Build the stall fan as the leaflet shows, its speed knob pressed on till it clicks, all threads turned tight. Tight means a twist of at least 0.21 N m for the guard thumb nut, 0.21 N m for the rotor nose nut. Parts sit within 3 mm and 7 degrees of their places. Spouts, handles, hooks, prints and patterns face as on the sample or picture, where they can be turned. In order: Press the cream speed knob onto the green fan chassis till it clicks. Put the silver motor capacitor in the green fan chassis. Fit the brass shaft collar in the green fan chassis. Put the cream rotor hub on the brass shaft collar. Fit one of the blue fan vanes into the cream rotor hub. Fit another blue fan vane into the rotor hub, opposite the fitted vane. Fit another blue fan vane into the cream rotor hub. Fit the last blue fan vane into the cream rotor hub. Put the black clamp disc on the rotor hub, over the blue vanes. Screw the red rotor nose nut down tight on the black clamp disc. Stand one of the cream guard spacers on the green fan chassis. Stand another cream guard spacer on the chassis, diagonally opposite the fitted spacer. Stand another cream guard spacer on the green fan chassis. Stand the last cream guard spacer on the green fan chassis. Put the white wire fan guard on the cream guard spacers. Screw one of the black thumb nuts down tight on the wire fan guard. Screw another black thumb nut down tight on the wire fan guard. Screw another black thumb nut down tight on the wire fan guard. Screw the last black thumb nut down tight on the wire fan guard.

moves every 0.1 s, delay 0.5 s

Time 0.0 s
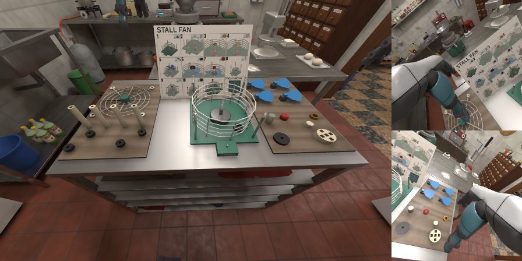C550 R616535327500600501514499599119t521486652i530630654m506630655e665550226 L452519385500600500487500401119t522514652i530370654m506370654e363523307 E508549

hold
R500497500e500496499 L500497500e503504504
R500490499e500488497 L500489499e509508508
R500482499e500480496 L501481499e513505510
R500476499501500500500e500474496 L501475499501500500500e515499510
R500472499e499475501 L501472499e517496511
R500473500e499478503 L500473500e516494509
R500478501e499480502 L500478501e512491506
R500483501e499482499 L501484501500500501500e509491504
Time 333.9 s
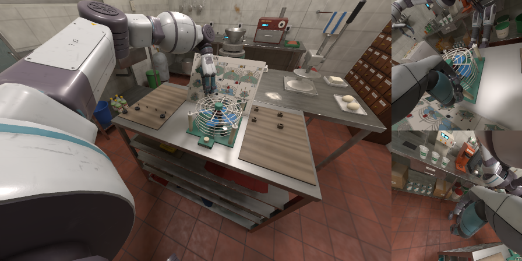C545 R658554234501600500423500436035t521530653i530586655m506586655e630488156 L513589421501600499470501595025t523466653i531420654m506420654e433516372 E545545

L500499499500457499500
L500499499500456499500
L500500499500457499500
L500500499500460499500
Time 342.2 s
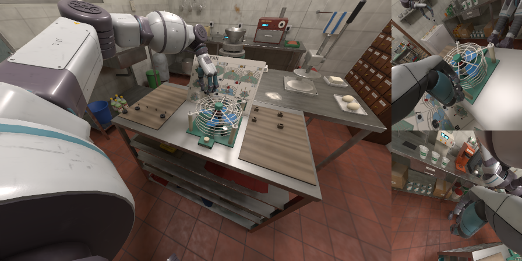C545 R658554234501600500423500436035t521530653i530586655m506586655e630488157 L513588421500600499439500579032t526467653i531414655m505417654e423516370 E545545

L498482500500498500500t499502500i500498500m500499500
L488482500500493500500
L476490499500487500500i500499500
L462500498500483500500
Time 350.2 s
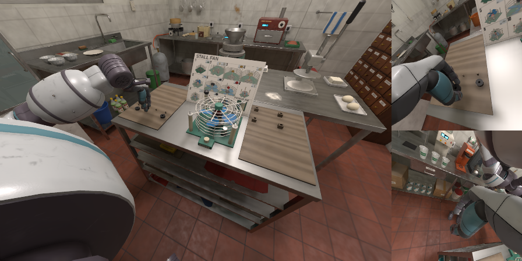C545 R658554234501600500423500436035t521530653i530586655m506586655e630488157 L433598395499600500513501401021t521461653i529420654m506420654e346575303 E545545

L541487486499481500500
L540487486499481500500
L540487485499480500500
L541487485499480500500
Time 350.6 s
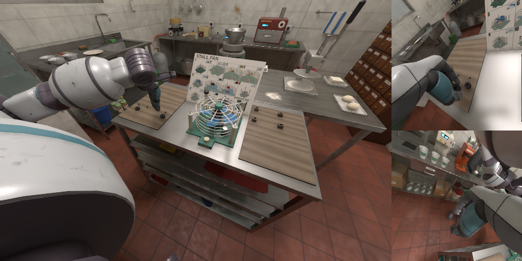C545 R658554234501600500423500436035t521530653i530586655m506586655e630488157 L451592389500600501540501409021t521461653i529420654m506420654e354561324 E545545

L542487485498481500500
L541487486498482500500e561442523
L538488487498482500500e559442515
L530491489499484500500e549450507
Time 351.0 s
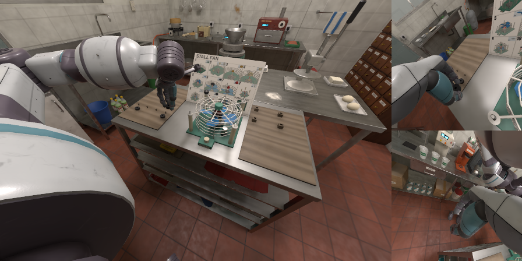C545 R658554234501600500423500436035t521530653i530586655m506586655e630488157 L469587383500600502564501423021t521461653i529420654m506420654e370537346 E545545

L520497493499488500500e534467503
L510502496499493500500e520482501
L504504499499496499500e511488499
L501504500499497499500e506490498
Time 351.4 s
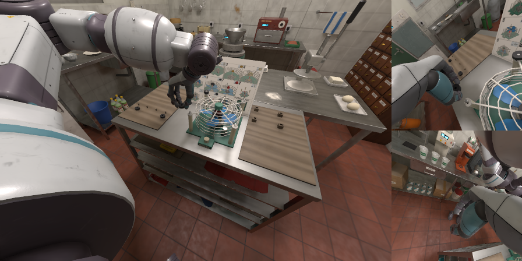C545 R658554234501600500423500436035t521530653i530586655m506586655e630488156 L486582377500600502582501443021t521461653i529420654m506420654e395512359 E545545

L501503500e505492498
L501502500500499500500e504491498
Le504490497
Le503489496
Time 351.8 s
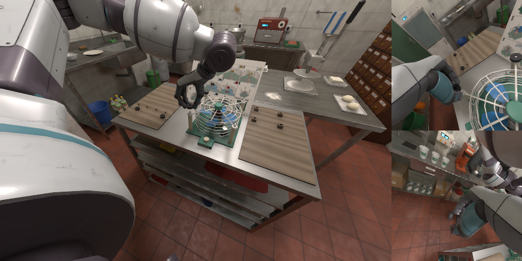C545 R658554234501600500423500436035t521530653i530586655m506586655e630488157 L494581374499600501590501456021t521461653i529420654m506420654e411496361 E545545

L499500500e503490496
Le503490496
Le504489496
hold
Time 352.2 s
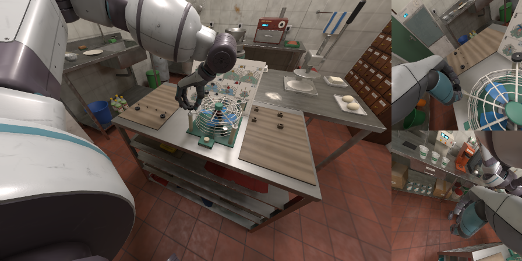C545 R658554234501600500423500436035t521530653i530586655m506586655e630488157 L494582374500600501591500458021t521461653i529420654m506420654e413492360 E545545

L500499500
hold
hold
hold
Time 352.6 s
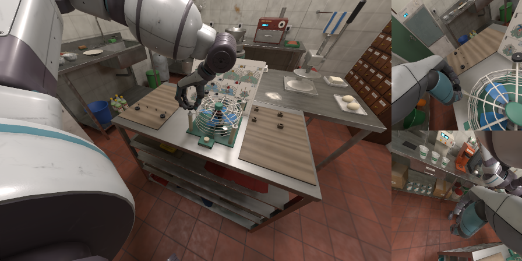C545 R658554234501600500423500436035t521530653i530586655m506586655e630488156 L494582374500600500591500458021t521461653i529420654m506420654e414488358 E545545

L500502500e503496499
L500505500500501500500e505491497
L500506500e506490497
L500506500e506491497
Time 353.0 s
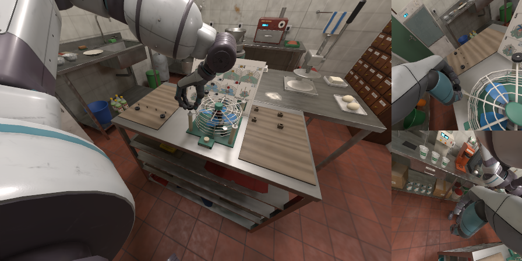C545 R658554234501600500423500436035t521530653i530586655m506586655e630488156 L494582374500600500591500458021t521461653i529420654m506420654e415486358 E545545

L500504500
L499504500
L500504500
L500504500
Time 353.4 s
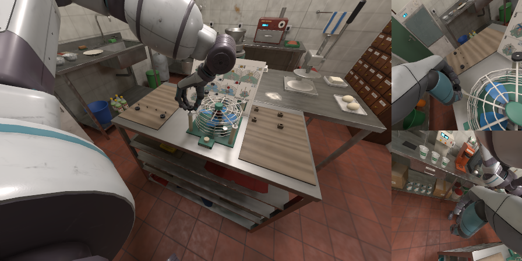C545 R658554234501600500423500436035t521530653i530586655m506586655e630488157 L494584374500600500590500457021t521461653i529420654m506420654e416484357 E545545

hold
hold
hold
L500502500
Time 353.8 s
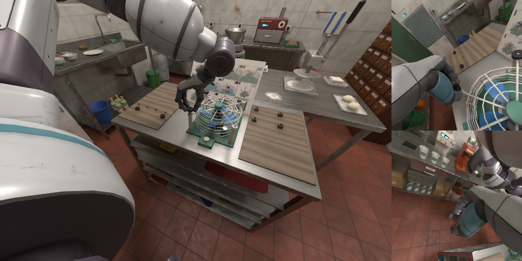C545 R658554234501600500423500436035t521530653i530586655m506586655e630488157 L494585374500600500590500457021t521461653i529420654m506420654e418482356 E545545

L500504500
L500504500
L501503500
hold
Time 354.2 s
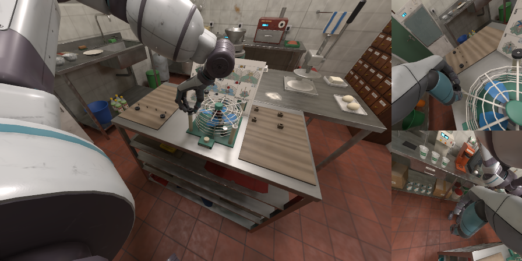C545 R658554234501600500423500436035t521530653i530586655m506586655e630488156 L494586374500600500590500457021t521461652i529420654m506420654e418482357 E545545

L500500500500501500500
hold
hold
L501500499500511500500t502487497i500510498m500505498
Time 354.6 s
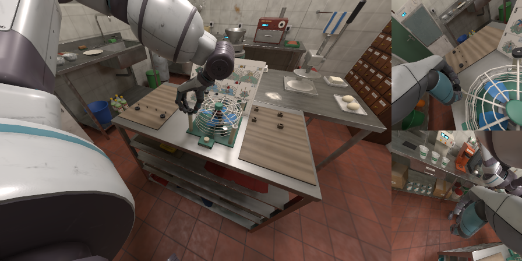C545 R658554234501600500423500436035t521530653i530586655m506586655e630488156 L494587374500600500590500457021t521461652i529420654m506420654e418483357 E545545

L501500499500524500500t503486496
L500500499500535500500i500511497m500506498
L500500498500542499500t502486496
L500500498500545499500
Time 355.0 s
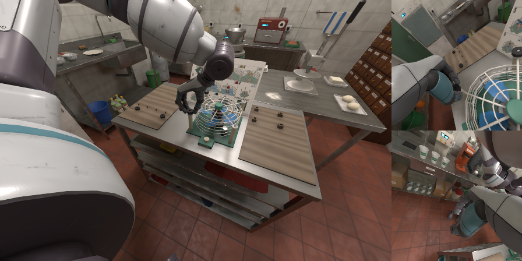C545 R658554234501600500423500436035t521530653i530586655m506586655e630488157 L494588374500600500590500456021t521461653i529420654m506420654e418483357 E545545

L500500498500545499500e439539488
L500500498500540499500
L499500499500535499500
L499500499500531499500
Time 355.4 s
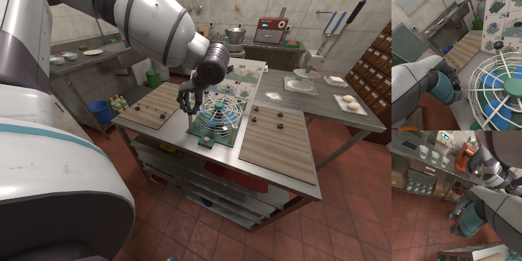C545 R658554234501600500423500436035t521530653i530586655m506586655e630488157 L494587373499600500567501426020t522461653i530420654m505421654e412484356 E545545

L500500499500523500500
L500500500500516500500e477558494
L501500499500513500500
L501500499499513499500
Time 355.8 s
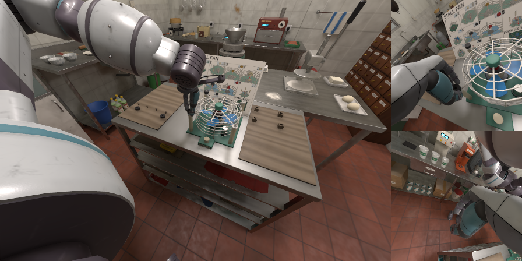C545 R658554234501600500423500436035t521530653i530586655m506586655e630488156 L494587373500600501512501401020t522461653i530420654m505421654e389497351 E545545

L501500499499513499500e494577493
L501500499500513500500
L500500499500515500500e494538488
L500500499500523500500t500485495m501504498
